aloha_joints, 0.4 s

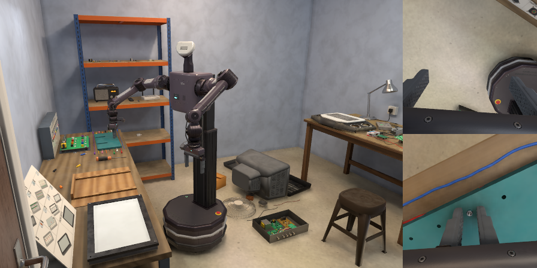R joints 22 85 -58 61 -55 12 112, 292 -676 789, 0 0 -100, 69 72 0, 18. L joints -49 121 13 96 -48 16 119, 439 455 897, 0 0 -100, 0 -100 0, 110. Torso joints 763. Base. Camera 1427 1488 1525, -68 -67 -29, -70 71 0
[-0.856, 2.120, 0.233, 1.667, -0.845, 0.287, 2.081, 1.00, 0.381, 1.478, -1.013, 1.056, -0.963, 0.216, 1.948, 0.17, 0.763, 0.000, 0.000, 0.000]

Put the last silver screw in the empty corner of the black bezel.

[-0.856, 2.120, 0.233, 1.667, -0.845, 0.287, 2.081, 1.00, 0.381, 1.480, -1.012, 1.059, -0.964, 0.216, 1.950, 0.00, 0.763, 0.000, 0.000, 0.000]
